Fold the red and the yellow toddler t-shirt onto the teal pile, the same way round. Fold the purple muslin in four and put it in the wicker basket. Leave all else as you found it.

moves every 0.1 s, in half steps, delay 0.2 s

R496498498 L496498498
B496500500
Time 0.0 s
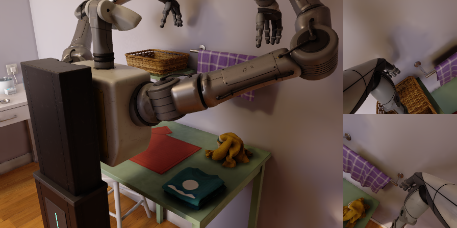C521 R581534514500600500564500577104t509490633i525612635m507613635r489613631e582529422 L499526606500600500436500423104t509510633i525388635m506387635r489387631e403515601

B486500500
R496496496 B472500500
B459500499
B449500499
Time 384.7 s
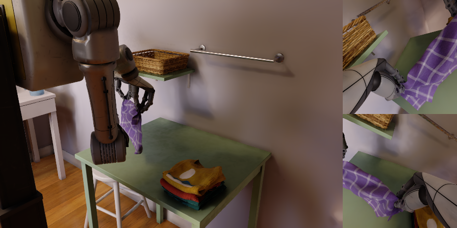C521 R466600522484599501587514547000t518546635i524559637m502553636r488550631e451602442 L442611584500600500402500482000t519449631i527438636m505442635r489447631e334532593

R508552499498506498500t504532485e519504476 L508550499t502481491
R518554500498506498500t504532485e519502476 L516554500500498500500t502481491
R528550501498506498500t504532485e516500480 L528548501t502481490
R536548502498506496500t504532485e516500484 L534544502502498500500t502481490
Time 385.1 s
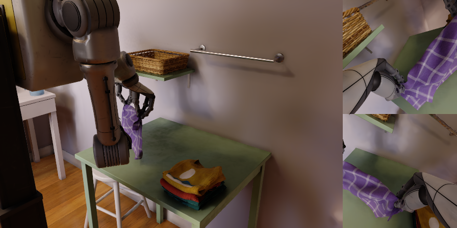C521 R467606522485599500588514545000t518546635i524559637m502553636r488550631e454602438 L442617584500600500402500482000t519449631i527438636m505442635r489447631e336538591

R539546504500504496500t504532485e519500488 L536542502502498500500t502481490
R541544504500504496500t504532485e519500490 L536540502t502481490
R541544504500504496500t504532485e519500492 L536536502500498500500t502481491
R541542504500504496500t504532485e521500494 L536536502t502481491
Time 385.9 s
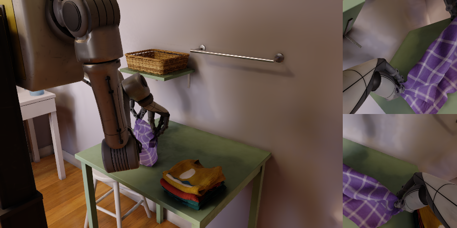C521 R483628525489599497592511538000t518546635i524559637m502553636r488550631e462602433 L457637586500600499402500480000t519449631i527438636m505442635r489447631e351553587

R545538505t504532485e566486497 L538530502t502481491
R547540503502502498500t504532485e546490497 L539530504502498500500t502481491
R545540503t504532485e528494499 L539528504502496500500t502481490
R543538503502500496500t504532485e522494502 L541526504t502481490
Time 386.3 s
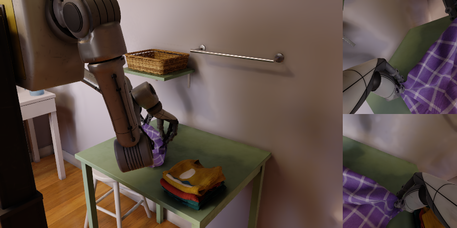C521 R493637527492600496593509535000t518546635i524559637m502553636r488550631e472600432 L465645588499600499402499479000t519449631i527438636m505442635r489447631e361558585

R543536505t504532485 L541526504500498500500t502481490
R545538505502500498500t504532485 L541526504500498500500t502481490
R547538505504500498500t504532485 L543526505500496502500t502481491
R547534505504500496500t504532485 L545522505t502481491
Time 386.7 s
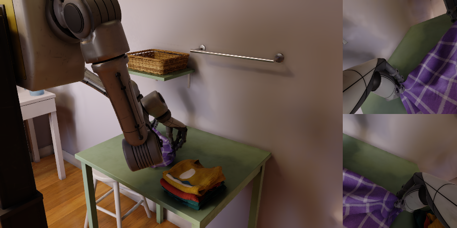C521 R502645528494600497593507535000t518546635i524559637m502553636r488550631e477599432 L473651589499600499403499477000t519449631i527438636m505442635r489447631e371562582

R547532505503500494500t504532485 L547518505502496502500t502481490
R543530505503500494500t504532485 L543514503502496500500t502481490
R537526504503500494500t504532485 L537510504500496500500t502481490
R528516503t504532485 L528506503500496500500t502481490
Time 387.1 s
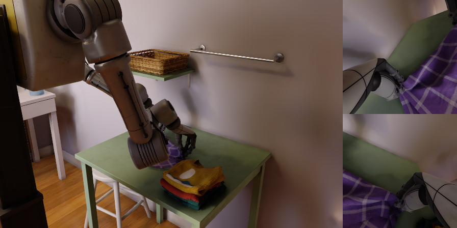C521 R513654530496600498594504535000t518546635i524559637m502553636r488550631e481598433 L484657590497600499403497475000t519449631i527438636m505442635r489447631e383565577

R520510502502500496500t504532485 L522502502t502481491
R512504499t504532485 L512500501t502481491
Rt504532485 Lt502481490
Rt504532485 Lt502481490
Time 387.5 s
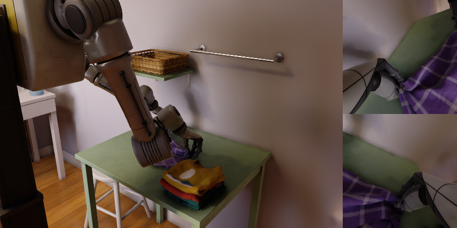C521 R520659531499600500594501535000t518545635i524559637m502553636r488550631e483597434 L491659591497600498404497472000t519449631i527438636m505442635r489447631e391565574

Rt504532485 Lt502481490
Rt504532485 Lt502481490
Rt504532485 Lt502481491
Rt504532485 Lt502481491
Rt504532485 L498500498500500502500t502481490
Rt504532485 Lt502481490
Rt504532485 Lt502481490
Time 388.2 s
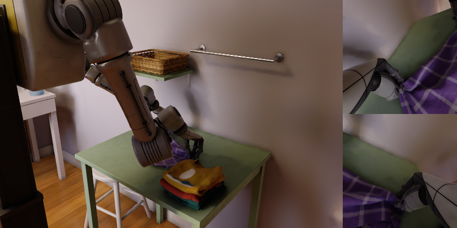C521 R521659531500600500594500535000t518545635i524559637m502553636r488550631e484597434 L492659592497600499404497472000t519449631i527438636m505442635r489447631e392566573

Rt504532485 Lt502481490
Rt504532485 Lt502481491
Rt504530486i497481492m503491495r500503501 Lt502481491
Rt501513493i500495497m504501498r500507501 Lt502481490
Rt498489499i501511500m504518500r500523502 Lt502481490
Rt496478500i501517500m503523500r499527500 Lt502481490
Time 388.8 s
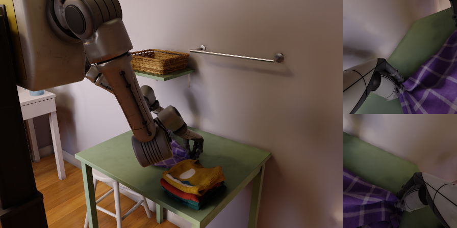C521 R521659531500600500594500535000t518545635i524559637m502553636r488550631e483597434 L491659592496600499404496472000t519449631i527438636m505442635r489447631e392565573

Rt496474500i500516499m502521499r500521500 Lt502481490
Rt497485500i500511499m500511500r501509499 Lt502481491
Ri500504499 Lt502481491
Lt502481490
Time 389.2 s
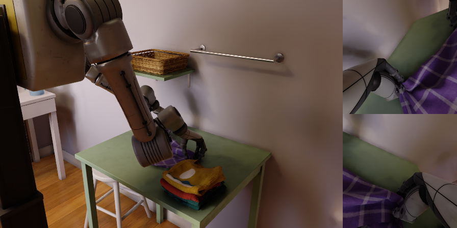C521 R521659531500600500594500535036t514524634i525576636m507577635r488578632e483597434 L491659592496600499404496472000t519449631i527438636m505442635r489447631e392565573

Rt500501500 Lt502481490
Rm500499500 Lt502481490
Lt502481490
Lt502481491
Lt502481491
Lt502481490
Lt502481490
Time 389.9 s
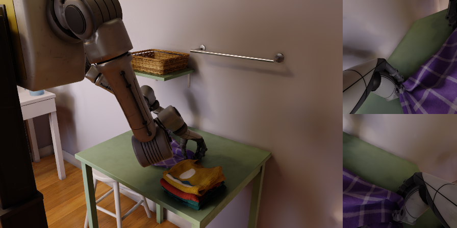C521 R521659531500600500594500535040t514523634i525578635m506578636r489579631e483597434 L491659592496600499404496472000t519449631i527438636m505442635r489447631e392565573

R498492498 Lt502481490
R498484498 Lt502481490
R500476500e512496501 Lt502481491
R498470500 Lt502481491
R496464498 Lt502481490
R494462497 Lt502481490
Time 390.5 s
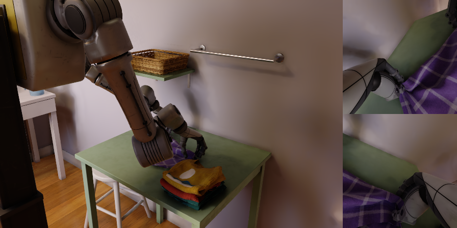C521 R521656531500600500594500535040t514523634i525578635m506578636r489579631e484597434 L491659591496600499404496472000t519449631i527438636m505442635r489447631e392565573

R489464493 Lt502481490
R487470491 Lt502481490
R487480493 Lt502481491
R490488497 Lt502481491
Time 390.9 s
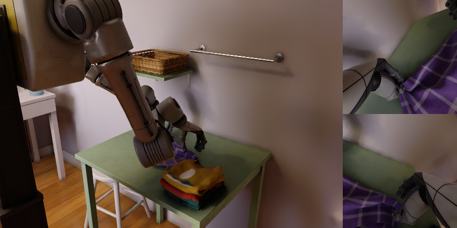C521 R520649530500600500594500535040t514523634i525578635m506578636r489579631e485597433 L491659592496600499404496472000t519449631i527438636m505442635r489447631e392565573

R494494499 L498498498t502481490
Lt502481490
Lt502481490
Lt502481490
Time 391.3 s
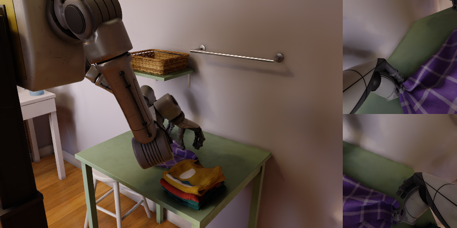C521 R518646529500600500594500535040t514523634i525578635m506578636r489579631e484597432 L491659592496600499404496472000t519449631i527438636m505442635r489447631e392565573

R498500498500498500500t500502500i500498500m500497500r500497500 Lt502481491
R496502498502492500500t501505500i500495500m500494500r500495500 Lt502481491
R494508501502484498500r500495500 Lt502481490
R492512501502478498500t501504500i500495500m500496500r500495500 Lt502481490
R492516499502472498500t500499500i500499500m500499500e526490481 Lt502481490
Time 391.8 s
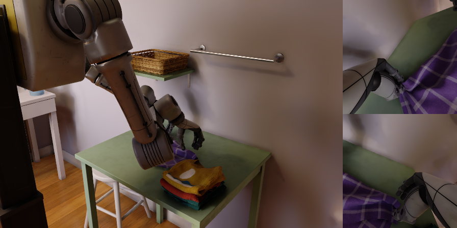C521 R517647529500600500592500539033t515526634i525575635m506574636r489575631e484597431 L491659592496600499404496472000t519449631i527438636m505442635r489447631e392565573

R490516499502470500500t500507498i500496499m500497499 Lt502481490
R492514501502470500500t500501500i500499500m500499500 Lt502481491
R494514501502470498500t500503500i500498500m500499500 Lt502481491
R494514501502470498500t500508498i499495499m500497499 Lt502481490
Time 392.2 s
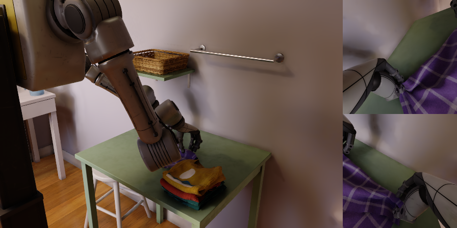C521 R516650530501600501584498554027t515529634i525572635m506572635r489572631e489595427 L491659592496600499404496472000t519449631i527438636m505442635r489447631e392565573

R494514499502472500500t500500501i500500501m500501500 Lt502481490
R494516499502476500500i500502501m500501500 Lt502481490
R494520499502482500500 Lt502481490
R496522498500488500500 Lt502481491
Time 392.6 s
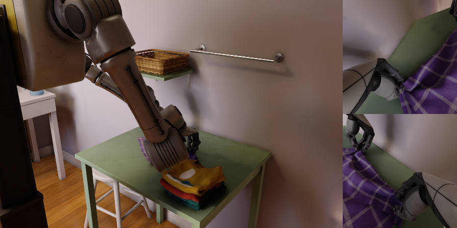C521 R515654530502600502569497573021t516533634i524569635m506570635r489571631e493593423 L491659591496600499404496472000t519449631i527438636m505442635r489447631e392565573

R498518498500490500500 Lt502481491
R498514500 Lt502481490
R498514500500498500500 Lt502481490
R496512500 Lt502481490
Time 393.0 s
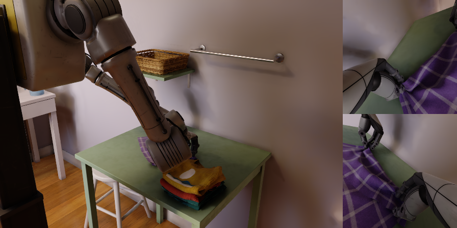C521 R514659530502600503561497579025t515530635i524571636m506571635r489571631e495592422 L491659591496600499404496472000t519449631i527438636m505442635r489447631e392565573

Lt502481490
Lt502481491
R500498498r499501500 Lt502481491
Lt502481490
R500500498 Lt502481490
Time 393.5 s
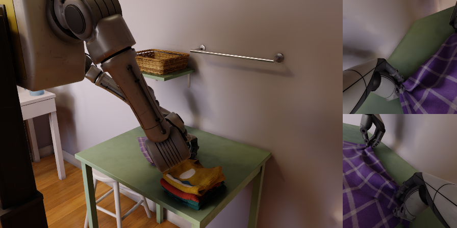C521 R514661530502600503561497579025t515530635i524571636m506571635r489571631e494593422 L491659591496600499404496472000t519449631i527438636m505442635r489447631e392565573

R500506502 Lt502481490
R500508502 Lt502481490
Lt502481491
Rr500502501 Lt502481491
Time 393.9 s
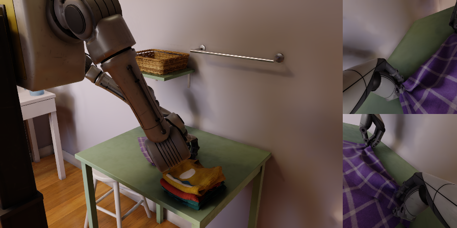C521 R514661531502600503561496579025t515530635i524571636m506571635r488571630e494593422 L491659591496600499404496472000t519449631i527438636m505442635r489447631e392565573

Lt502481490
Rt500500499r501503502 Lt502481490
Rt501504499i500496499m500498500r500500501 Lt502481490
Rt501506500i500494500m500496500r500497501 Lt502481490
R498504496t501504500m500495500r500496501 Lt502481491
R495504494t500503500i500495500m500495500r500496501 Lt502481491
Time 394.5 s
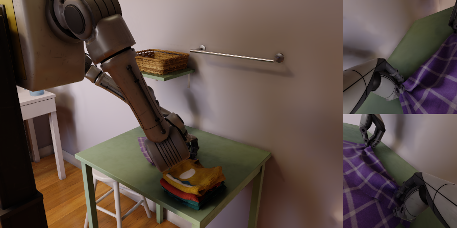C521 R514661531503600503561496579022t516532634i524569635m506570635r489570631e494593423 L491659591496600499404496472000t519449631i527438636m505442635r489447631e392565573

R495504494t501504500i500494499m500496500r500495500e506496499 Lt502481490
R495502494i500494499m500495500r500494500 Lt502481490
R497502494t500502501i500495500m500495500r500494500 Lt502481490
R495502494t500503500i500496500m500495500r500494500 Lt502481490
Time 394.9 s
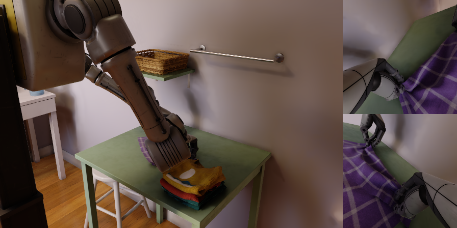C521 R514662530502600503561497579009t516537634i525562635m506564635r489564632e494593422 L491659591496600499404496472000t519449631i527438636m505442635r489447631e392565573

Rt501503500i500496500m500495500r500494500 Lt502481491
Rt501504500i500495500m500495500r500494500 Lt502481491
R498502498i500496500m500495500r500494500 Lt502481490
Rt501504500i500495499m500495500 Lt502481490
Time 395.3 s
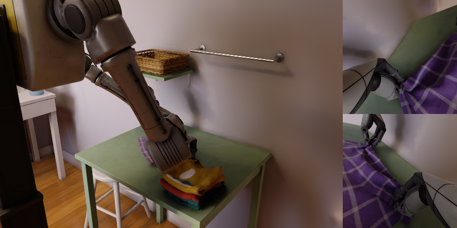C521 R513662529502600502561497579000t517541634i525557635m506558635r489557632e495592422 L491659591496600499404496472000t519449631i527438636m505442635r489447631e392565573

Rt501505500m500495500 Lt502481490
Lt502481490
Rt501507500m500498499 Lt502481491
Rt501508498m500497498 Lt502481491
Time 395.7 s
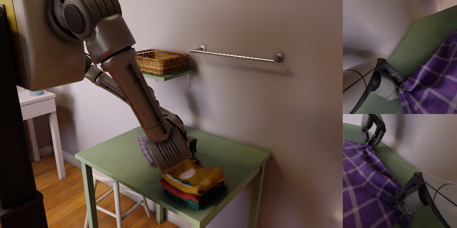C521 R513661530502600503561497579000t517542635i525553635m506554636r489551632e495592422 L491659591496600499404496472000t519449631i527438636m505442635r489447631e392565573

Rt502518493i497491496m500494496 Lt502481490
Rt503528487i495485493m499491495 Lt502481490
R498500500t504532485i495482492m499491496 Lt502481490
R498494498t504531485i498480491 Lt502481490
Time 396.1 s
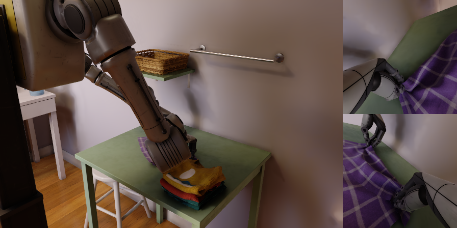C521 R513661529502600502561497579000t518546635i525554636m507551635r489551632e495592421 L491659591496600499404496472000t519449631i527438636m505442635r489447631e392565573

R494488497t504531485m500493496 Lt502481491
R489480495t503529486 Lt502481491
R485478494t503529486i496479491 Lt502481490
R483480494t503529486 Lt502481490
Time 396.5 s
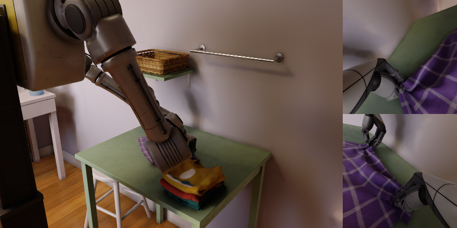C521 R513661529502600503561497579000t518548634i524556636m506548634r489551632e495592421 L492659592496600499404496472000t519449631i527438636m505442635r489447631e392565573

R485488496t500498500i500498499m500507501r500504500 Lt502481490
Ri499500499 Lt502481490
Ri499500499 Lt502481491
Rt502517493i497489495m500499499 Lt502481491
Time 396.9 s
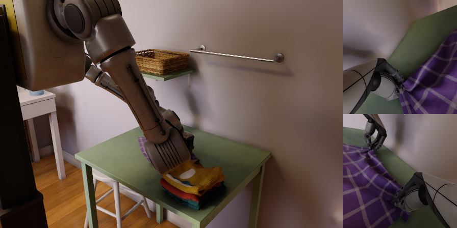C521 R510657528502600503561497579000t518547634i526556636m506551634r489553632e494593419 L491659591496600499404496472000t519449631i527438636m505442635r489447631e392565573

Rt502518493i497488495m500497499 Lt502481490
Rt501509497i498493497m500499500 Lt502481490
R500498500t500501499i499496499m500501501 Lt502481490
R508500499500506502500 Lt502481490
R518504500498514502500i499496499m500501501 Lt502481491
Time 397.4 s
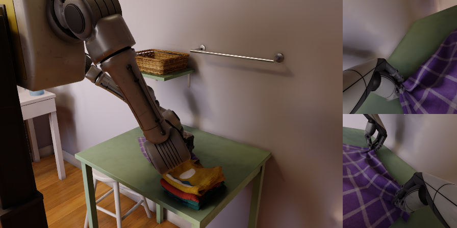C521 R510657528502600503561497579000t518549634i526557636m506552634r489555632e494593419 L491659591496600499404496472000t519449631i527438636m505442635r489447631e392565573

R520512500496516502500 Lt502481491
R516516498496514502500 Lt502481490
R508516497498510502500 Lt502481490
R502514498 Lt502481490
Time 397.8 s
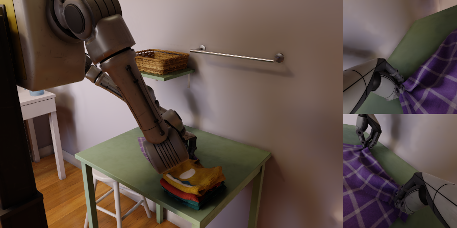C521 R513658528501600501567499574000t518547634i526557636m506553634r489555632e493593421 L491659591496600499404496472000t519449631i527438636m505442635r489447631e392565573

R498508498 Lt502481490
R494502497t501508498i498492498m500496500r500496500 Lt502481491
R487500495500504498500t504519493i497486495m499493498 Lt502481491
R483500494500508498500t506529487i495480491m499491496 Lt502481490
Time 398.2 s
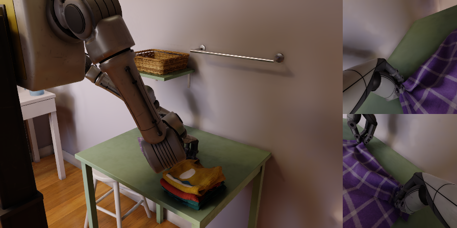C521 R514661528500600500570500571000t518547634i526557636m506553634r489555632e492594423 L491659591496600499404496472000t519449631i527438636m505442635r489447631e392565573

R479498494500510500500 Lt502481490
R477498494500512500500t503528486i494481491m500493496 Lt502481490
R477500492500514500500t503526487m501496498 Lt502481490
R479500492500514500500t503525488e481508506 Lt502481491
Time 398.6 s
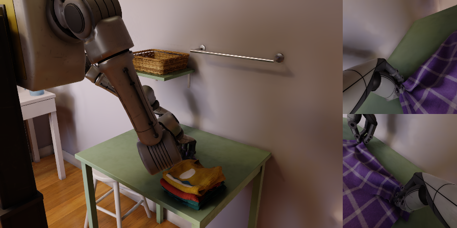C521 R511661527500600500574500568000t519551633i526557636m505546633r489551632e488596422 L491659591496600499404496472000t519449631i527438636m505442635r489447631e392565573

R485500496t503525487 Lt502481491
Rt503525487 Lt502481490
Rt503525488 Lt502481490
Rt503525488 Lt502481490
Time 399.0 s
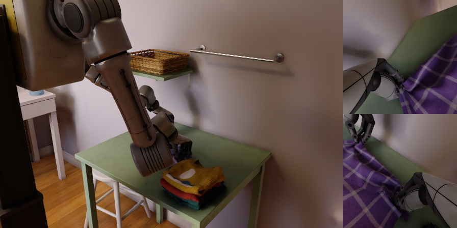C521 R508661526500600501579500561000t519551633i527557637m506543631r489551632e484597423 L491659591496600499404496472000t519449631i527438636m505442635r489447631e392565573

Rt503525487 Lt502481490
Rt503525487 Lt502481491
Rt503525487 Lt502481491
Rt503525487 Lt502481490
Rt503525487 Lt502481490
Rt503525487 Lt502481490
Rt503525487 Lt502481490
Rt503525487 Lt502481491
Rt503525487 Lt502481491
Rt503525487 Lt502481490
Rt503525487 Lt502481490
Rt503525487 Lt502481490
Rt503525487 Lt502481490
Rt503525487 Lt502481491
Rt503525487 Lt502481491
Rt503525487 Lt502481490
Rt503525487 Lt502481490
Rt503525487 Lt502481490
Rt503525487 Lt502481490
Rt503525487 Lt502481491
Rt503525487 Lt502481491
Rt503525487 Lt502481490
Rt503525487 Lt502481490
Rt503525487 Lt502481490
Rt503525487 Lt502481490
Rt503525487 Lt502481491
Rt503525487 Lt502481491
Rt503525487 Lt502481490
R500500500t503525487 Lt502481490
R506500501500496500500t503525487 Lt502481490
R514500502500492500500t503525487 Lt502481490
R523500506500486500500t503525487 Lt502481491
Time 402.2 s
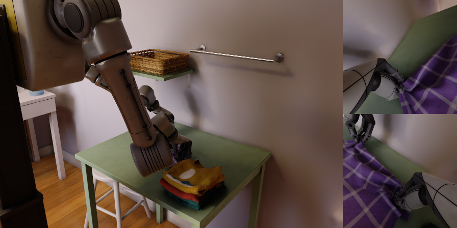C521 R507661526500600501579500561000t519552633i527557637m506543631r489551632e484597423 L491659591496600499404496472000t519449631i527438636m505442635r489447631e392565573

R527500507500484500500t503525487 Lt502481491
R525500505500486500500t503525487 Lt502481490
R523500504500490500500t503525487 Lt502481490
R519500504500492500500t503525487 Lt502481490
